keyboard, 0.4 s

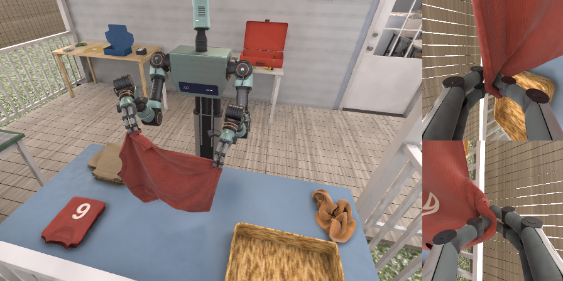R -296 489 729, 31 44 -84, -6 -87 -48, 0, tips 0 -10 144, 12 2 146, -12 4 147. L 33 604 658, -31 56 -77, 13 82 55, 0, tips 0 7 145, 12 -3 147, -12 0 146. Base. Camera 1761, 1 59 81, 100 -1 0

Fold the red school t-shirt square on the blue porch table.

R> a11 f4 s9 i1 e3 L> d7 r57 s15 k5 q3 l1
